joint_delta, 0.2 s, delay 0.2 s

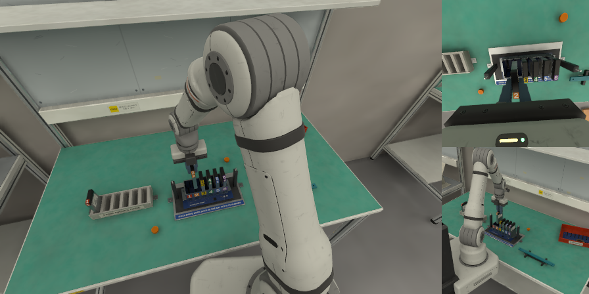R joints -30 24 117 0 39 19, 458 226 178, 0 -1 -100, 19 -98 0, 13. Torso joints 564. Base. Camera 3 146 775, 68 -4 -73, -5 -100 0

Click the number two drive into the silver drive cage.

R502512506507479498487 B500500500
